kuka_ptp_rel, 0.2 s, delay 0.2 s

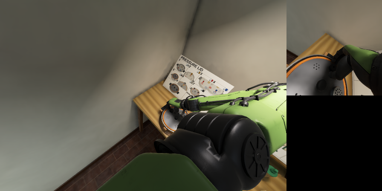R joints -54 72 106 -16 72, 285 -431 84, -1 -1 -100, 100 1 -1, 33, tips 15 23 124, 24 70 125, 7 71 125, -10 40 66. Torso joints 880. Base. Head -37 54. Camera 109 -45 785, 46 -35 -81, -61 -80 0

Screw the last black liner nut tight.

PTP_REL {A1 0.02, A2 0.02, A3 -0.37, A4 0.73, A5 0.11}
GRIP(32.8)
